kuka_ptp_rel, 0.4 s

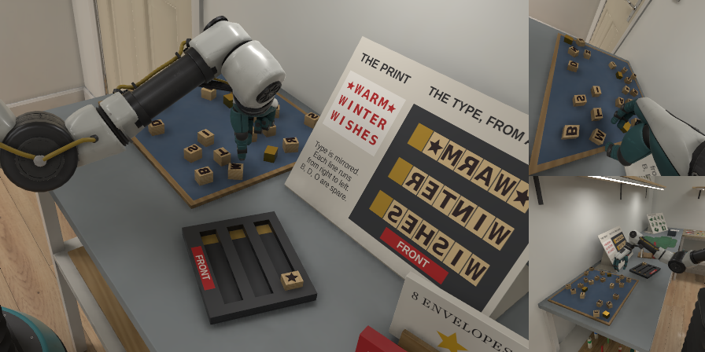R joints 44 26 74 52 -93 -49, 589 -346 79, 0 1 -100, 66 75 1, 33, tips 15 23 124, 24 71 125, 7 71 125, -10 41 66, -22 39 59. Torso joints 312. Base. Camera 66 -984 635, 54 59 -60, 77 -64 6

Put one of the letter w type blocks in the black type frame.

PTP_REL {A1 -4.08, A2 -0.90, A3 0.70, A4 -0.97, A5 3.21, A6 -1.47}
GRIP(27.8)
SET_thumb({thumb_x -0.1, thumb_y 4.7, thumb_z -0.5})
SET_index({index_x -1.0, index_y -2.5, index_z 0.0})
SET_middle({middle_x 0.0, middle_y -2.2, middle_z -0.5})
